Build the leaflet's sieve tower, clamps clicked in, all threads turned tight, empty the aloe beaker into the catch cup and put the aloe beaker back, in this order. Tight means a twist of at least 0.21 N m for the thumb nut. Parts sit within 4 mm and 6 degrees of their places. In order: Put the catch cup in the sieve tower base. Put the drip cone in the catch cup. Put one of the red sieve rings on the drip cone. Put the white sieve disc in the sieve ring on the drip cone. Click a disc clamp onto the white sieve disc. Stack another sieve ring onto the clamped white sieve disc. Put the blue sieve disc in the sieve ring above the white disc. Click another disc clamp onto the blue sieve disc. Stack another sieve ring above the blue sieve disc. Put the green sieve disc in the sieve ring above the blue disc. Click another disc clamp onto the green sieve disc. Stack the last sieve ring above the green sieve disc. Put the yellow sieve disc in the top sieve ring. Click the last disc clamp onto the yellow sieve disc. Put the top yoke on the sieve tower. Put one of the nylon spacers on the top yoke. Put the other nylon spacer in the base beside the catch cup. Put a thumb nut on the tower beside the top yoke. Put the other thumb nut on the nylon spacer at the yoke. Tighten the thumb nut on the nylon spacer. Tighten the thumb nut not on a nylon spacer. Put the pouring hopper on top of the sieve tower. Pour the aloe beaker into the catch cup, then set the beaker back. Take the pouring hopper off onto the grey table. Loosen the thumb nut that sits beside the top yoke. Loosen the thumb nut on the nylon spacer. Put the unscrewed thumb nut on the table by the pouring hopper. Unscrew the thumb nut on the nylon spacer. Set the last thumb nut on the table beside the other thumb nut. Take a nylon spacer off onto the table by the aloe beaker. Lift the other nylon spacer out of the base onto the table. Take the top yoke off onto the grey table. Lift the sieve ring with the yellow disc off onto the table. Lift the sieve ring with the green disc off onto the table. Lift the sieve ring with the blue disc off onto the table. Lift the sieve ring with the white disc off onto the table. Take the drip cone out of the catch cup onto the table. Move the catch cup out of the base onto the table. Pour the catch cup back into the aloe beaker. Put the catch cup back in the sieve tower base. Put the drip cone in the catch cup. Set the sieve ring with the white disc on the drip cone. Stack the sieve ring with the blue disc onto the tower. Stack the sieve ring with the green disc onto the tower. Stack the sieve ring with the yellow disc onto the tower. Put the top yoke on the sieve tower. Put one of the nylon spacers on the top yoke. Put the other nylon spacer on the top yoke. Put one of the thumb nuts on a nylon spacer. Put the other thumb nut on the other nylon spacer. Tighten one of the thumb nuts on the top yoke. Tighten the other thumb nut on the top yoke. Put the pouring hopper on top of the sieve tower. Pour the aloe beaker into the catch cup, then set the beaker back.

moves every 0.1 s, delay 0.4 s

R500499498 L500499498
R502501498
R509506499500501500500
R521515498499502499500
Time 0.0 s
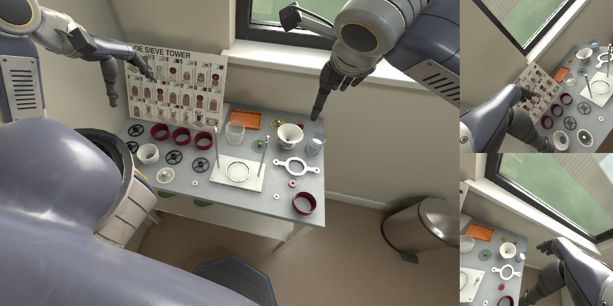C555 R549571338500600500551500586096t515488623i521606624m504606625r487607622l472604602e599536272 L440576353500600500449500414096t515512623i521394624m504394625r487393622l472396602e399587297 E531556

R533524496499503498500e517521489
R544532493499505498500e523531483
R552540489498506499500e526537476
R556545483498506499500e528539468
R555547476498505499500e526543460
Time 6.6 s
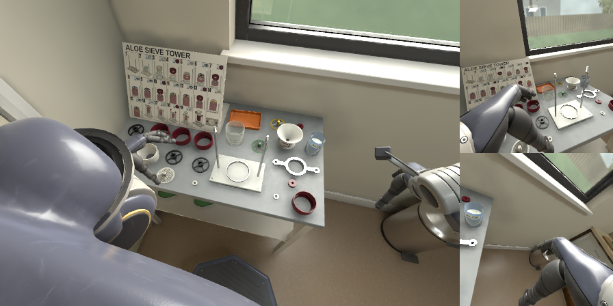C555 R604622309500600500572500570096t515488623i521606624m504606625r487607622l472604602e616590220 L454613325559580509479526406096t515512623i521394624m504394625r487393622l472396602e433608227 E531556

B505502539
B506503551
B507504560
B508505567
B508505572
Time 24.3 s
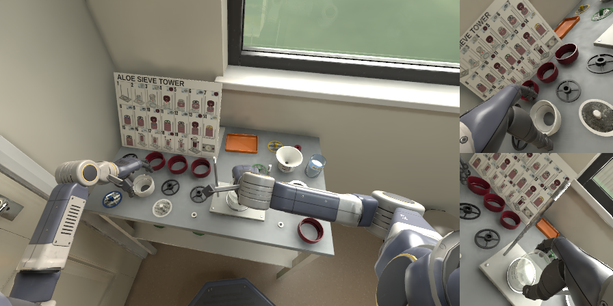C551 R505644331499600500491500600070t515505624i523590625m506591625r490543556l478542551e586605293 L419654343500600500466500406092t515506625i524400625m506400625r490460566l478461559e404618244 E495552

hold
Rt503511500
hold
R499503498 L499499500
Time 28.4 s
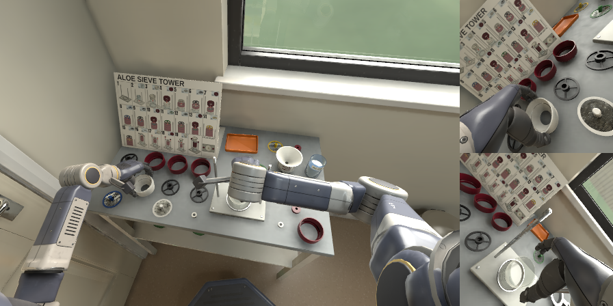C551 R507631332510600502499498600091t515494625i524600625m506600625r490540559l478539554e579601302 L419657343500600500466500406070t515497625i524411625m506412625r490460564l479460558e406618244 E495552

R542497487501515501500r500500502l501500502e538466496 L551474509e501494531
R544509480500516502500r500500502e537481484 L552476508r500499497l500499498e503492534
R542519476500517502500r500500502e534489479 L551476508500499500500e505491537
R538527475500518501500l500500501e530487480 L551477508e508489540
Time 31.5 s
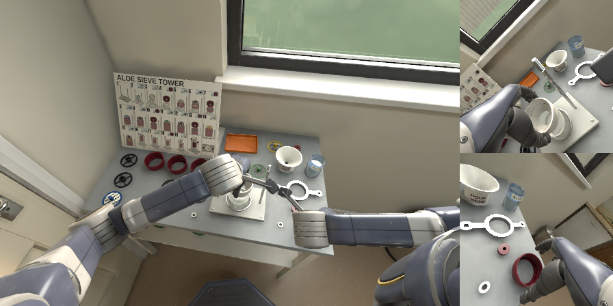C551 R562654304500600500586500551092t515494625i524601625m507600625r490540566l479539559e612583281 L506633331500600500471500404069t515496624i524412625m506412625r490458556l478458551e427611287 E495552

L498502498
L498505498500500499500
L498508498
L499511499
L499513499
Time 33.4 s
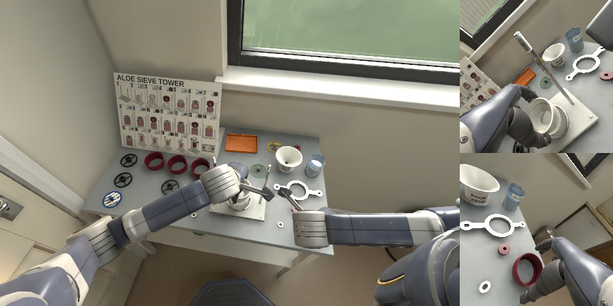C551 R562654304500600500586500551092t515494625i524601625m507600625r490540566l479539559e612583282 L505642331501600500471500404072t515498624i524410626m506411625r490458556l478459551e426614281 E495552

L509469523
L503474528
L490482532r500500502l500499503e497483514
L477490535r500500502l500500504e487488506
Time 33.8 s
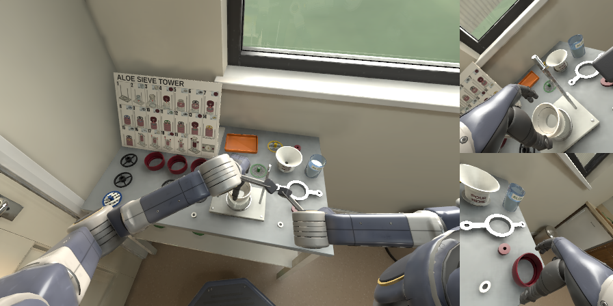C551 R562654304500600500586500551092t515494625i524601625m507600625r490540566l479539559e612583282 L506632333501600500471500404088t515505624i524402625m506403625r490459558l478460552e427610288 E495552

L466498535500501500500r500500502l500500502e480495498
L460505532r500500502l500500501e478500492
L458513526l501500501e476505487
L457518520501501499500
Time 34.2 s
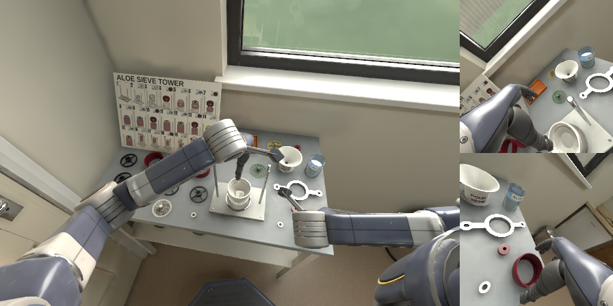C551 R562654304500600500586500551092t515494625i524601625m507600625r490540566l479539559e612583281 L507621345500600499471500404092t515506624i524399625m506400625r490460563l479461556e430602297 E495552

L457523514
L457525511
L457528508500501500500
L458529506e484510477
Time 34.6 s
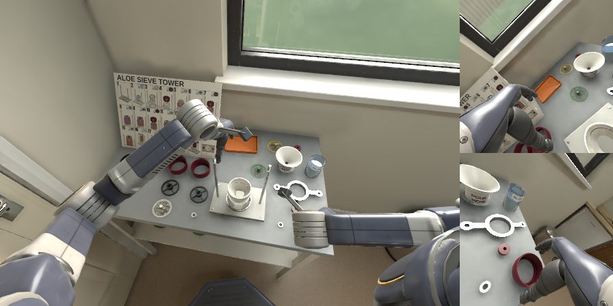C551 R562654304500600500586500551092t515494625i524601625m507600625r490540566l479539559e612583281 L491623359500600499470499405092t515506624i524399625m506400625r490460566l478461559e422601294 E495552

L458530504e486508478
L459529504501501501500
L461529504
L464526503
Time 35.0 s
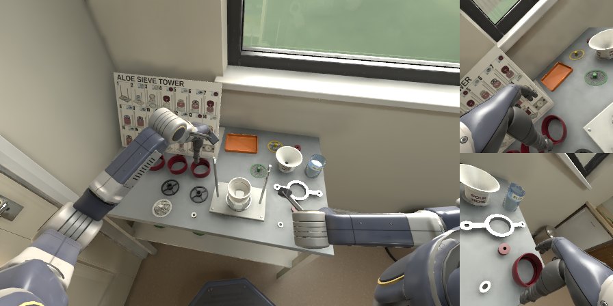C551 R562654304500600500586500551092t515494625i524601625m507600625r490540566l479539559e612583281 L472634364501600500468500405092t515506624i524399625m506400625r490460566l479461560e414607284 E495552

L472519502500500500500
L482512501
L492506500
L498501500
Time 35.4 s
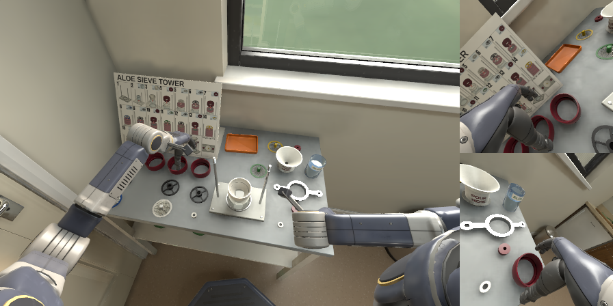C551 R562654304500600500586500551092t515494625i524601625m507600625r490540566l479539559e612583281 L455648367500600500467500406092t515506624i524399625m506400625r490460566l479461560e409610275 E495552

hold
hold
hold
hold
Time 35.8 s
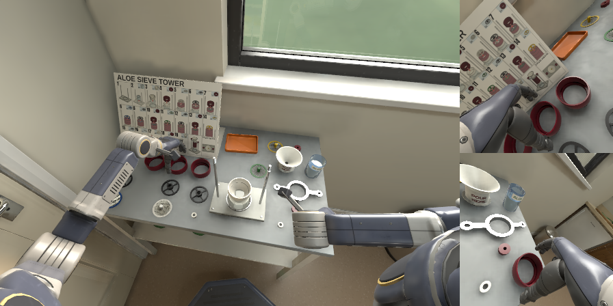C551 R562654304500600500586500551092t515494625i524601625m507600625r490540566l479539559e612583281 L446654367500600500467500406092t515506624i524399625m506400625r490460566l479461560e408612271 E495552

hold
L501499499
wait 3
L499506499
L499512498
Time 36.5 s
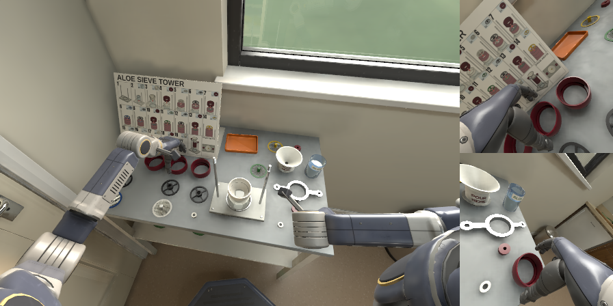C551 R562654304500600500586500551092t515494625i524601625m507600625r490540566l479539559e612583281 L446654368500600500467500406092t515506624i524399625m506400625r490460566l479461560e408612271 E495552

L500513498
L500511499
L500507499
hold
hold
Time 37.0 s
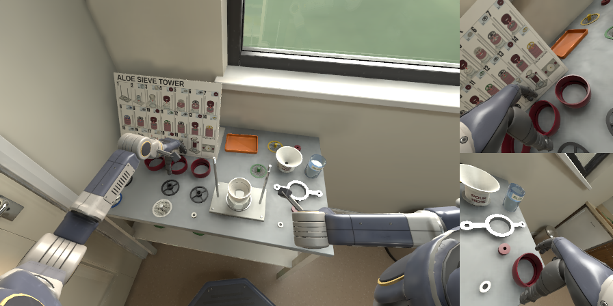C551 R562654304500600500586500551092t515494625i524601625m507600625r490540566l479539559e612583281 L446656367500600500467500406092t515506624i524399625m506400625r490460566l479461560e408612271 E495552

hold
Lt500491500i500509500m500509500
L500500499t500487500i500512500m500513500
Li500512500
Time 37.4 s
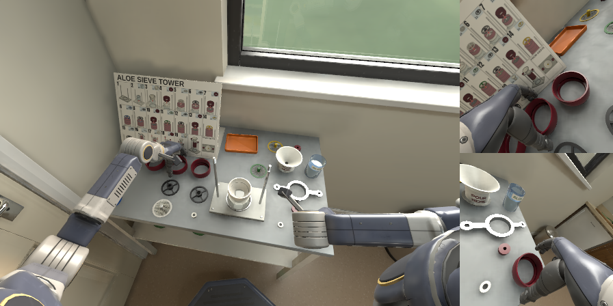C551 R562654304500600500586500551092t515494625i524601625m507600625r490540566l479539559e612583281 L446660367500600500467500406092t515506624i524399625m506400625r490460566l479461560e409613270 E495552

Lt500497500i500501500m500502500l500500499
Lt500493500i500501500m500503500r500499498l500500498
Lt500488501i499503501m500504500r500500497l500500497
L499498499m500505500r500500497
L500494499t500488500i499507500m500508499r500500497l501500497
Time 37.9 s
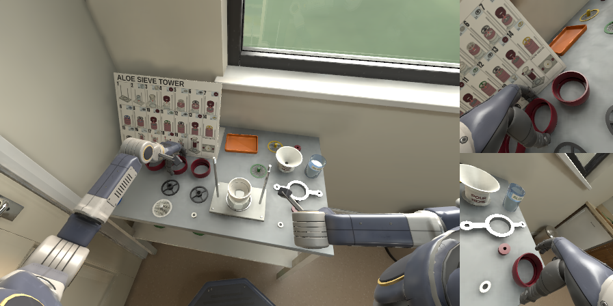C551 R562654304500600500586500551092t515494625i524601625m507600625r490540566l479539559e612583281 L446660367500600500467500406072t515497624i524410625m506410625r490460566l479461560e409613270 E495552

L500482500t500489500r500500497e493494505
L502470500i500507500r500500497l501499498e491491508
L508460499m500507500r500500497l500500498e493488512
L516455500
L527459501r500499497l500500498
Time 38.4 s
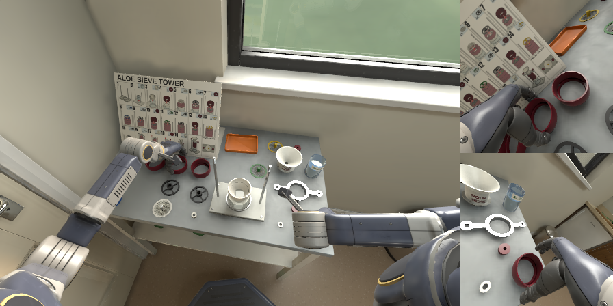C551 R562654304500600500586500551092t515494625i524601625m507600625r490540566l479539559e612583281 L446659367500600500467500406070t515495625i523410626m506410625r490460563l479461557e409613270 E495552

L537467502500499500500
R500500500 L545476500
L548482496r499499499l500499499e516490524
L549486490e517492521
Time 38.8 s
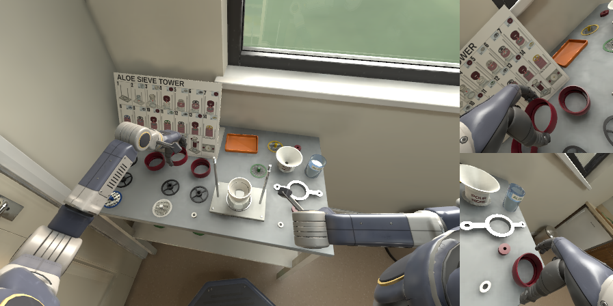C551 R562653304500600500586500551092t515494625i524601625m507600625r490540566l479539559e612583281 L450643368500600500467500406070t515496625i524411626m506411625r490460559l479460554e406608275 E495552

L548487485e519495518
L546487480500499500500t501488500r500499499l500499499e520496515
L544488476
L542490472
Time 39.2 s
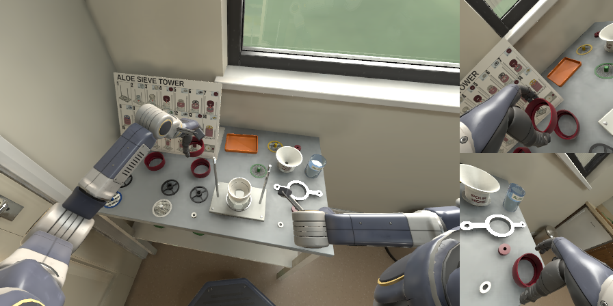C551 R562654304500600500586500551092t515494625i524601625m507600625r490540566l479539559e612583281 L468632368500600500468500405070t515496625i524411626m506411625r490459557l479460552e411604285 E495552

L540493468
L534497463500499500500
L526502458e513507498
L515508457e504511491
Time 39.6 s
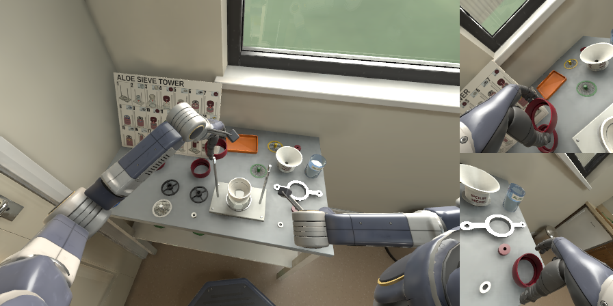C551 R562654304500600500586500551092t515494625i524601625m507600625r490540566l479539559e612583281 L489626360500600500469500405070t515496625i524411626m506411625r490458556l478458551e420602292 E495552

L505512459e499515485
L500511468e498514486
L499507479e499509491
L500503490e500503496
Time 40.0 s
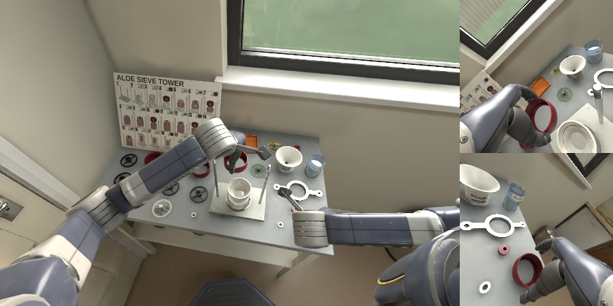C551 R562654304500600500586500551092t515494625i524601625m507600625r490540566l479539559e612583281 L504625345500600500470500405070t516496625i524411626m506411625r490458556l478458551e427604294 E495552

Le500500499
hold
hold
L499499499500499500500
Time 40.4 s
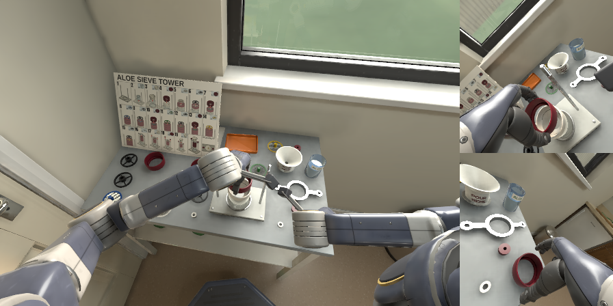C551 R562654304500600500586500551092t515494625i524601625m507600625r490540566l479539559e612583282 L506629332500600500470500405070t516496625i524411626m506411625r490458556l478458551e427609288 E495552

hold
hold
hold
hold
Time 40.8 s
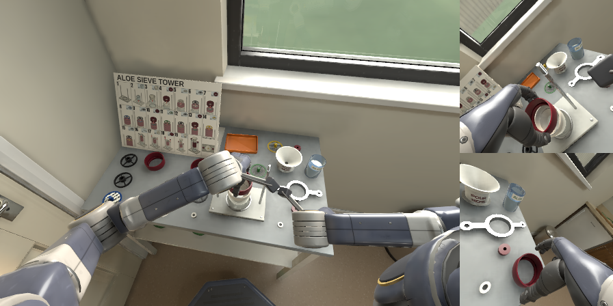C551 R562654304500600500586500551092t515494625i524601625m507600625r490540566l479539559e612583282 L506630331500600500470500405070t516496625i524411626m506411625r490458556l478458551e427610288 E495552

L498500499
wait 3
L499507499
L499514499
L499513499
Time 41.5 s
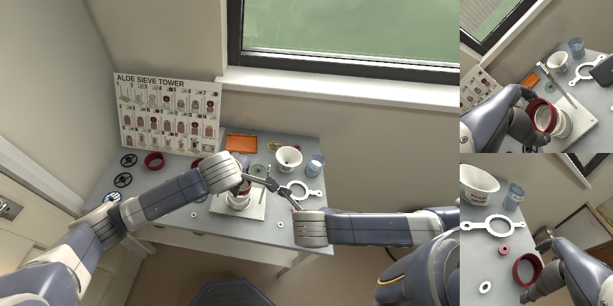C551 R562654304500600500586500551092t515494625i524601625m507600625r490540566l479539559e612583282 L505630331500600500470500404070t516496625i524411626m506411625r490458556l478458551e427610288 E495552

L499507499
L500503500
hold
hold
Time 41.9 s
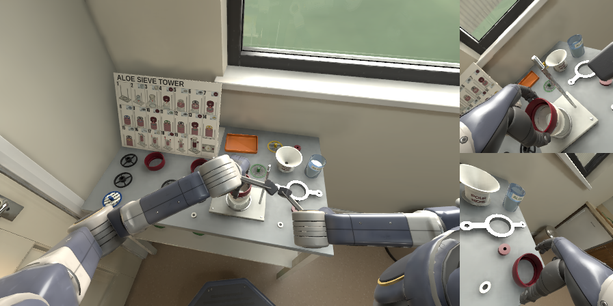C551 R562654304500600500586500551092t515494625i524601625m507600625r490540566l479539559e612583282 L505634331500600500470500404070t516496625i524411626m506411625r490458556l478458551e427611286 E495552

L499501499t500490500i500504500m500505500r500499500
L499500499t500497500i500501500m500502500
L499499499t500501500i500499500m500499500r500501500
L500495498t500502500i500498500m500498500r500501500
L500482498t500503500i500496500m500496500
L498468500500501499500t500504500i500495500m500495500e501486517
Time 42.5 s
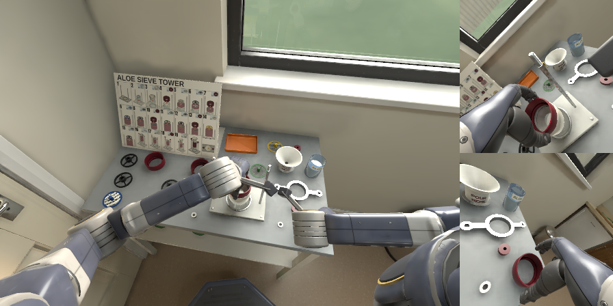C551 R562654304500600500586500551092t515494625i524601625m507600625r490540566l479539559e612583282 L505635331500600500470500404070t515496625i524411626m506411625r490458556l478458551e427612285 E495552

L491459504500503500500t500505500i500493500m500493500r500500503l500502504
L482456508500505500500t500504500r500501504l500501503
L471466511500506500500t500503500r500501508l501502506
L461480513500506500500
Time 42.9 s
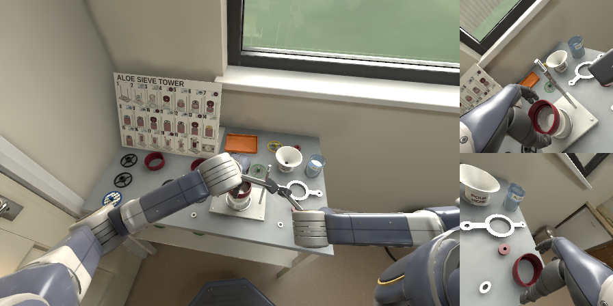C551 R562654304500600500586500551092t515494625i524601625m507600625r490540566l479539559e612583282 L506630331500600500470500405076t515499624i524408626m506408625r490458556l478458551e427611287 E495552

L453498510500506500500l500500503e466505478
L450513505500507500500r500500502l500500502e465513464
L451524499500507500500r500500502l500500502e470520453
L454529494500506500500e478522448
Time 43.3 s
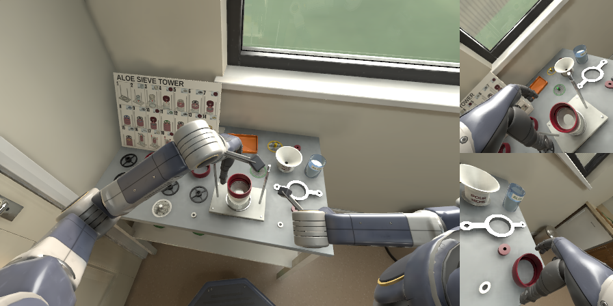C551 R562654304500600500586500551092t515494625i524601625m507600625r490540566l479539559e612583281 L496614335500600500463500407087t515504624i524402626m506402625r490460562l478460556e423604292 E495552

L457533491500506500500e486522446
L460534489500506500500e493519446
L463534488500506500500
R500500499 L465533487500506500500
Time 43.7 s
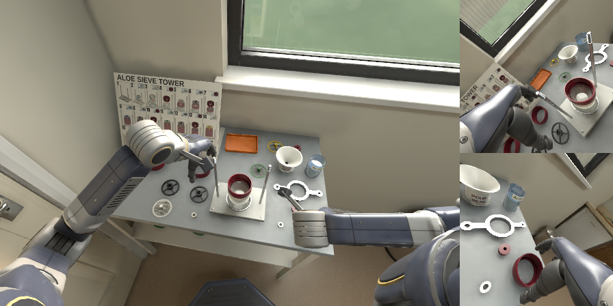C551 R562654304500600500586500551092t515494625i524601625m507600625r490540566l479539559e612583281 L475621337500600500454500411088t515505624i524402626m506402625r490460566l478461559e410609278 E495552

L466533487500506501500
L467533487500506501500
L468532487500506500500e503502469
L469530487500505500500
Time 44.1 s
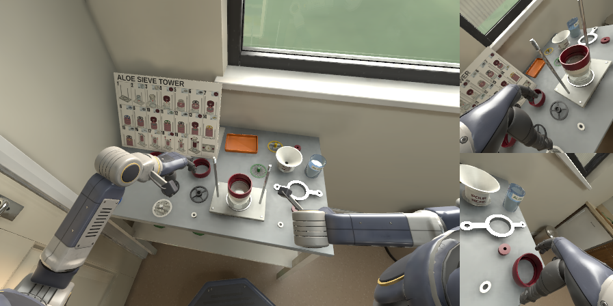C551 R562654304500600500586500551092t515494625i524601625m507600625r490540566l479539559e612583282 L459636332501600500446501416088t515505624i524402626m506402625r490459566l478461559e407618254 E495552

L475524490500504501500
L483516493500503501500
L491508496
hold
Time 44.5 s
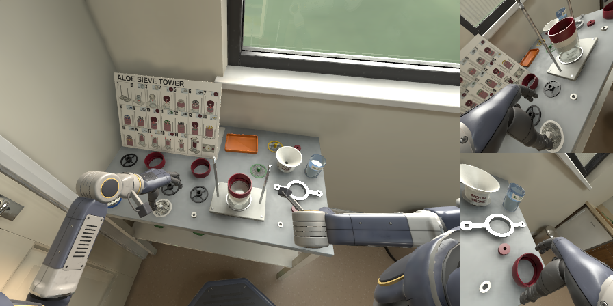C551 R562654304500600500586500551092t515494625i524601625m507600625r490540566l479539559e612583282 L445650327501600500439501421088t515505624i524402626m506402625r490459566l478461559e410621237 E495552

hold
hold
hold
L500500499t500492500i500508500m500508500
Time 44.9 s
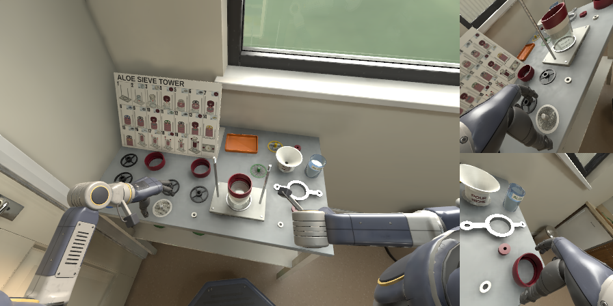C551 R562654304500600500586500551092t515494625i524601625m507600625r490540566l479539559e612583282 L439656324500600500436500423088t515505624i524402626m506402625r490459566l478461559e410621232 E495552

Lt500488500i500511500m500512500
Lt500489500i500511500m500512500
Lt500489500i500511500m500512500
Lt500489500i500511500m500512500
Lt500490500i500511500m500512500
Lt500490500i500512500m500512500
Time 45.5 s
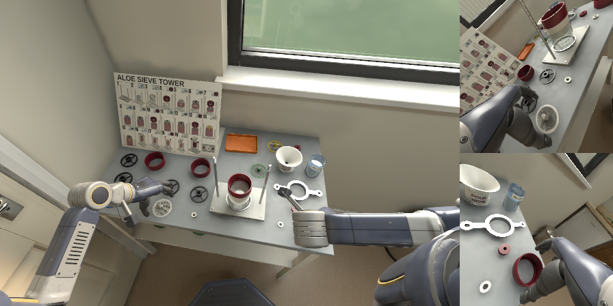C551 R562654304500600500586500551092t515494625i524601625m507600625r490540566l479539559e612583282 L439656324500600500436500423075t515498625i524409626m506409625r490459566l478461559e410621232 E495552

L500501499t500491500i500512500m500507500
L500505499t500490500i500506500m500505500
L501509499t500500499
L501510499t500496499i499504499m500506499r500500499l501500499
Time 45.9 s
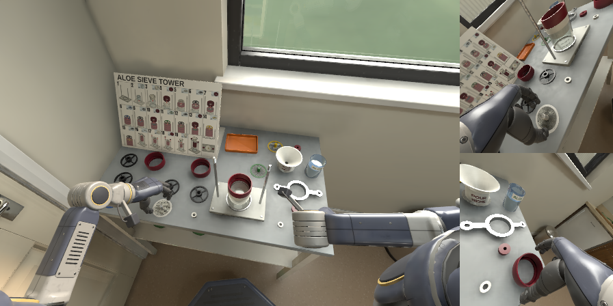C551 R562654304500600500586500551092t515494625i524601625m507600625r490540566l479539559e612583282 L439656324500600500436500423048t515485625i524422626m506424625r490459566l478461559e410621232 E495552

L500509499t499500500i500502500m500501500r500501500l501500500
L500505499t500494499i499503499m500502499r500500499
Lt500499500i500499500m500499500r500500501l500500501
Lt500498500i500501500m500501500r499500500
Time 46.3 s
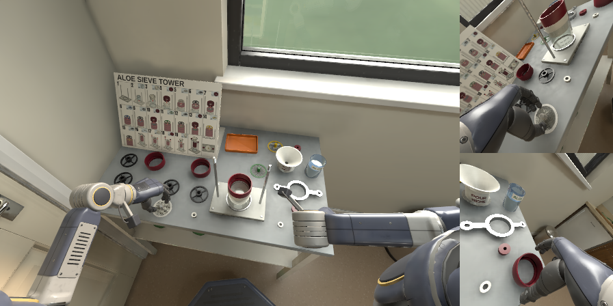C551 R562654304500600500586500551092t515494625i524601625m507600625r490540566l479539559e612583282 L439658324500600500436500423029t515476625i524432626m506431625r490459566l478461559e411621231 E495552

Lt500496499i500503499m500503499r500500498l500500499
Lt500497500i500504500m500504500r500500499l500501500
L500500499t500497500i500504500m500504500r501500500
Lm500503501r500500501l500500501
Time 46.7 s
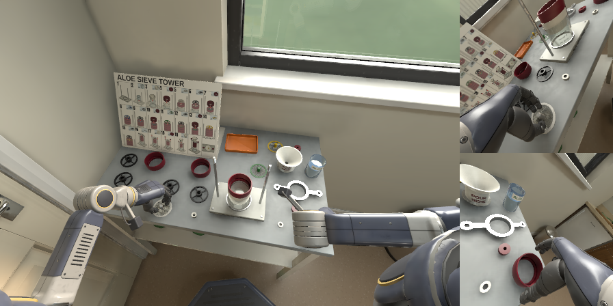C551 R562654304500600500586500551092t515494625i524601625m507600625r490540566l479539559e612583282 L439661324500600500436500423024t515473624i524434625m506434625r490460566l479461560e412621231 E495552

Lt500498501i500504501m500504501
L500500499t500497500i500504500m500504500
Lt500496500i500505500m500505500
Lt500496500i500506500m500505500
Lt500496500i500505500m500505500
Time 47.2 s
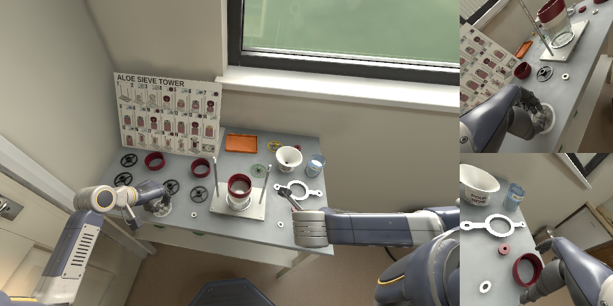C551 R562654304500600500586500551092t515494625i524601625m507600625r490540566l479539559e612583282 L439661324500600500436500423016t515470624i524439625m506438625r490460566l479461560e412621231 E495552

Lt500496500i500506500m500505500
Lt500498499i500502499m500501499
Lt500493498i499503498m500503498r500500499l500500498
L500498499t501489496i498504498m500504497r500500497l501500497
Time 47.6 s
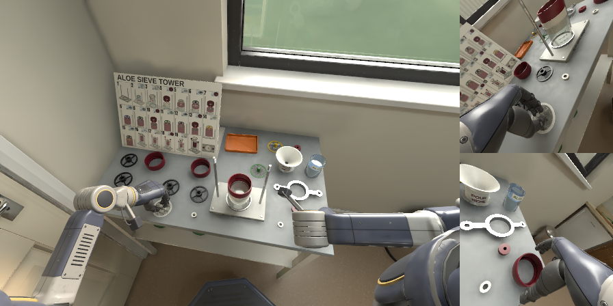C551 R562654304500600500586500551092t515494625i524601625m507600625r490540566l479539559e612583282 L439661324500600500436500423008t515466624i524444626m506444625r490460566l479461560e412621231 E495552

L500494499t501488496
L503483498500499500500i499506498m499506497r500500497l501499497
L508473497500497500500r500500497
L519466495500495500500l500500498
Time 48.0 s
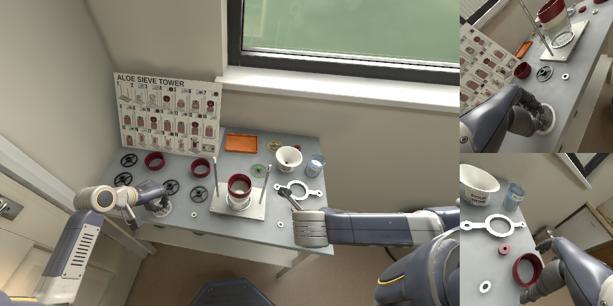C551 R562654304500600500586500551092t515494625i524601625m507600625r490540566l479539559e612583282 L439661324500600500436500423005t515466624i524447626m506445625r490460566l479461560e412621231 E495552

L530463492500494500500r500500497l500500498
L538465490500494500500
L541469489500494500500m500505498r500499497l500499498
L542472489499494500500
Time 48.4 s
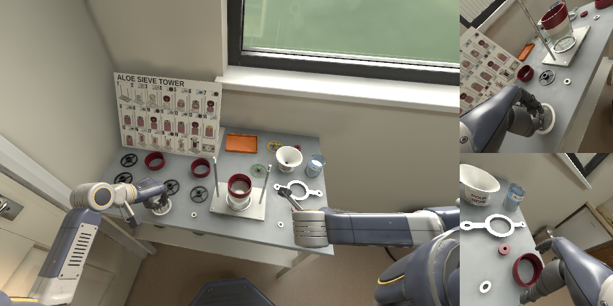C551 R562654304500600500586500551092t515494625i524601625m507600625r490540566l479539559e612583282 L441654324500600500438500422003t516464624i524447626m506446625r490460562l479460556e411621231 E495552

L542475489499494500500r500499498l500499498
L538479490500494499500
L534482491500495499500
L531484493500496500500r499499499l500499499
